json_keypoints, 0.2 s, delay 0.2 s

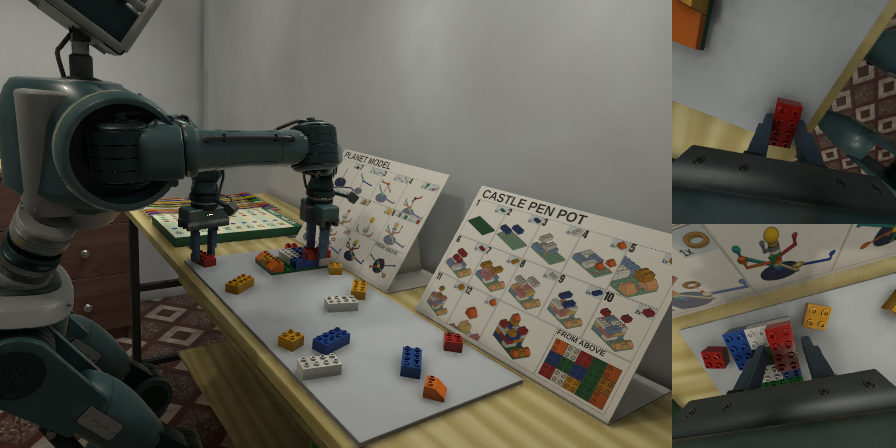R 529 -31 54, 0 0 -100, -3 -100 0, 48. L 287 92 29, -1 1 -100, -98 -22 0, 30. Base. Camera -106 -1029 441, 55 80 -26, 83 -55 8
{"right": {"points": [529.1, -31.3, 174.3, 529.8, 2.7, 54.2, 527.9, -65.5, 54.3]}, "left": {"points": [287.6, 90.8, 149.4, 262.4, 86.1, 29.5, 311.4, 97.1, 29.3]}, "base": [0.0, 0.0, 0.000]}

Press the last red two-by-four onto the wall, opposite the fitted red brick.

{"right": {"points": [528.8, -39.8, 194.6, 528.4, -5.8, 74.6, 528.9, -74.0, 74.6]}, "left": {"points": [296.2, 88.0, 173.9, 286.6, 86.1, 53.8, 306.2, 91.7, 53.9]}, "base": [0.0, -0.1, 0.000]}
